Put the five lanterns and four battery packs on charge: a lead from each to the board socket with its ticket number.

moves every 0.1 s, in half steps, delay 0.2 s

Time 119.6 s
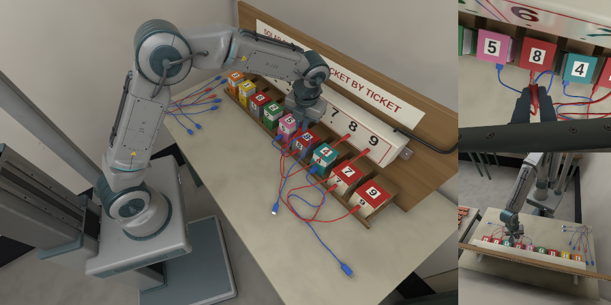C554 R547652380506600507574500433011e463561352

R549500505499520497500
R532500513499506497500
R517500511
R508500505
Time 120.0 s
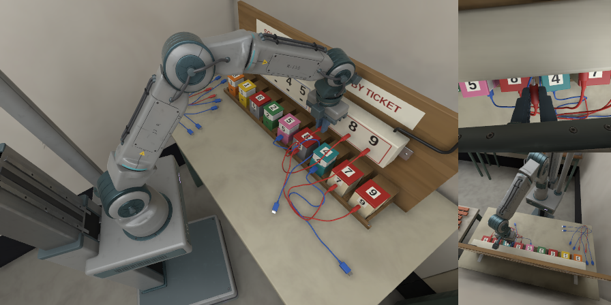C554 R561652379508600505555500417011e473569355

hold
hold
hold
hold
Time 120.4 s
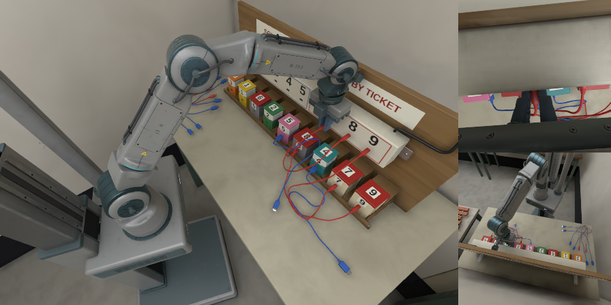C554 R562652380509599505555500417011e475571356

R505500503498500503500
R510500504496500507500
R513502506
R514500509
R512498510
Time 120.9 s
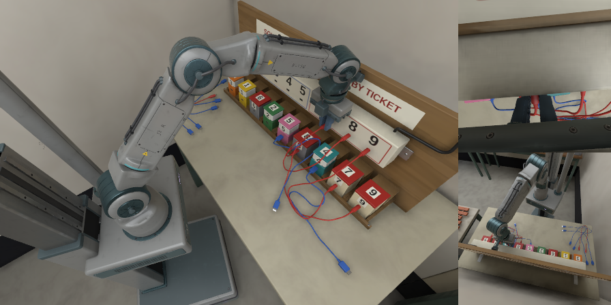C554 R563652380506600504555500417011e476573357

R515498510
R517500511
R517500511
hold
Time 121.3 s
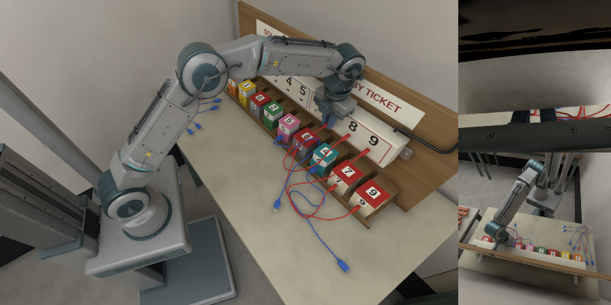C554 R565652382505600503555500417011e479576357

hold
hold
hold
hold
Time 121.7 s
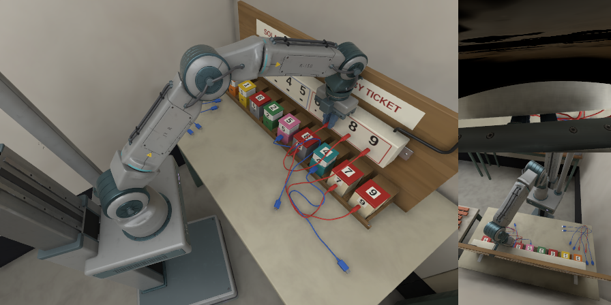C554 R566652382504600503555500417011e480578358

hold
hold
hold
hold
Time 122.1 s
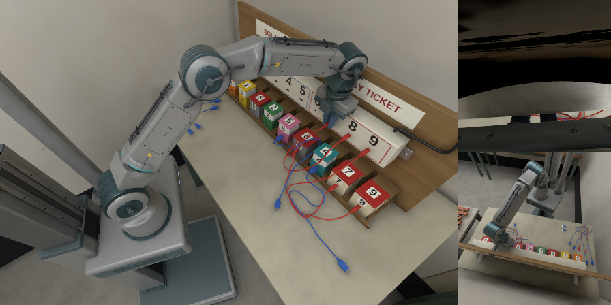C554 R566652382504600503555500417011e480578358

hold
hold
hold
hold
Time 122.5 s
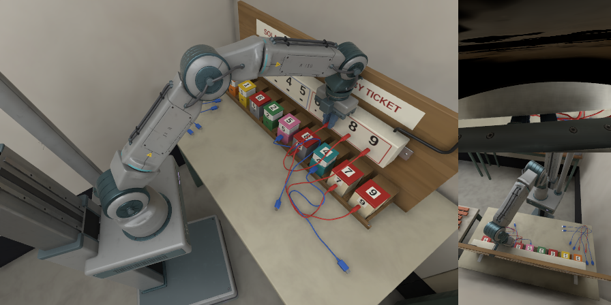C554 R566652382504600503555500417011e480578358

hold
hold
R505500503
R500498500
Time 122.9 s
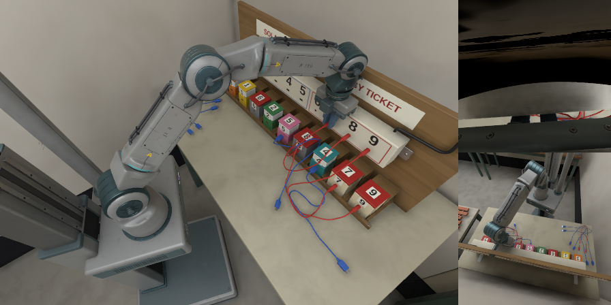C554 R566652382504600503555500417011e480578358

R500498500501500498500
R499498502500500500512
hold
hold
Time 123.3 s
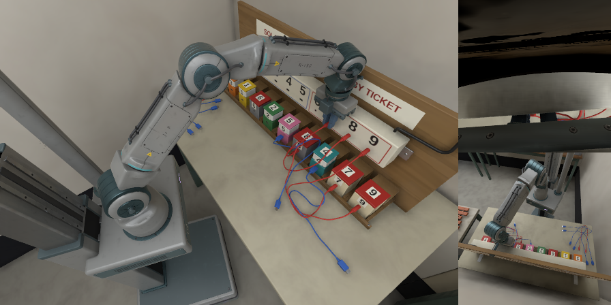C554 R566652382505600503555500417011e479576357

hold
R501498498
R497484498
R490468494
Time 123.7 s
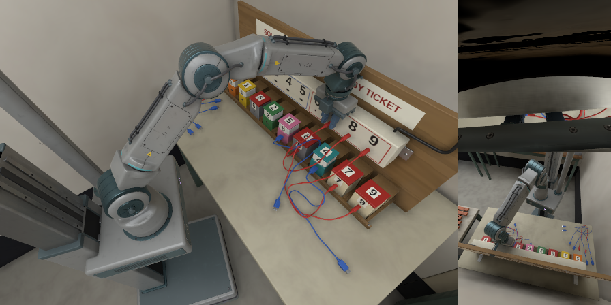C554 R566652382505600503555500417023e479576358

R467458477500506500500
R446462459500516500500
R440484448501538498500e438442487
R447512445501562498485e446458496
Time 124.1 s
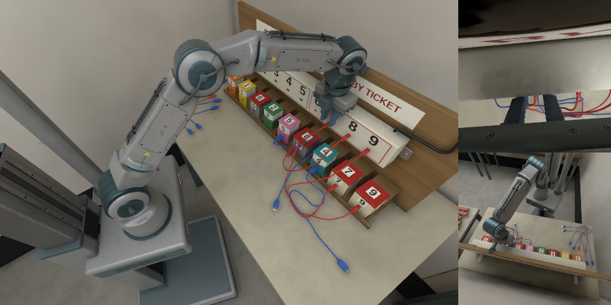C554 R563646380505600503554500416023e476572356

R452528448500574500500
R452528448500578500500
R452526448500578500500
R454526450500576500500
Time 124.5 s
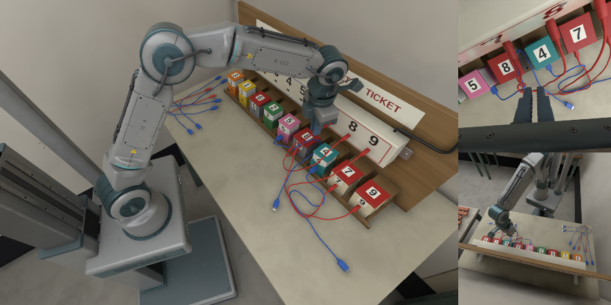C554 R551647369507600502517500401007e464562354

R455528448500576500500
R455528448500576500500
R454526450498576499500
R454526450497576501500e477494514
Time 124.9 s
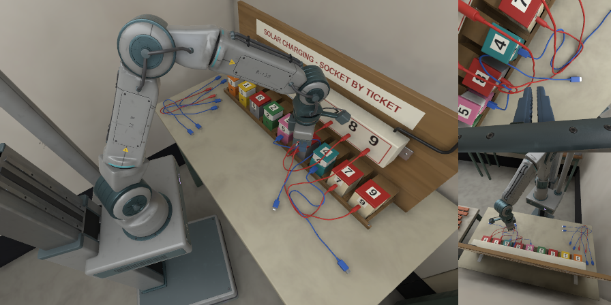C554 R541653358507600498461501408007e457558354

R452528448499576502500e480498516
R454528450500576500500
R455528448498576499500
R458530450497576501500
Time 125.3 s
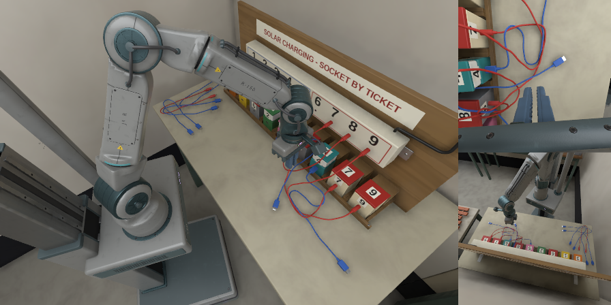C554 R531658347505600495418501443007e452556356

R471546460499576502500
R486562470500576500500
R502578482498570499500
R511586490497558501500
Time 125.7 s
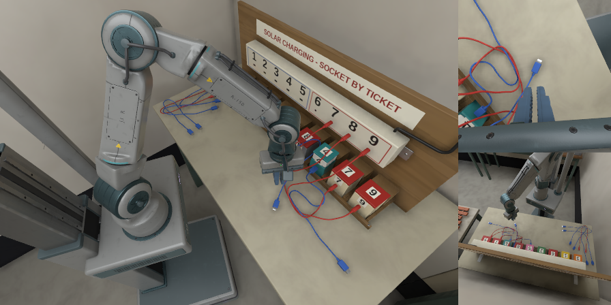C554 R523664338502600492401501489007e452558359

R510574495499536502500
R503552495500516500500
R498524496
hold
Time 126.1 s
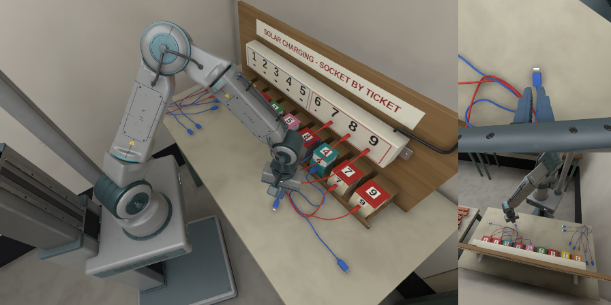C554 R524683334497600492407500538007e463568367

hold
hold
R491508504503498499524
R479518508
